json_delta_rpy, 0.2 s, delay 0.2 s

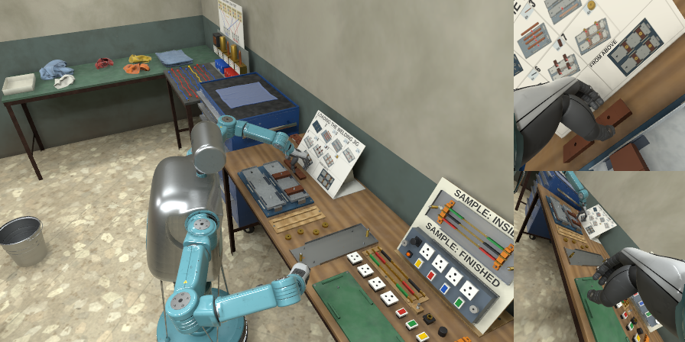R 391 -437 192, 15 21 -97, 55 79 26, 22, tips 15 29 124, 22 65 125, 4 65 125. L 603 407 40, 0 0 -100, -97 -25 0, 48, tips 15 -15 124, 21 -78 126, 4 -78 125. Base. Camera 173 -1203 1198, 10 81 -57, 99 -15 -4

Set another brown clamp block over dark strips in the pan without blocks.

{"left": {"position": {"x": 0.4, "y": 0.0, "z": -11.5}}}
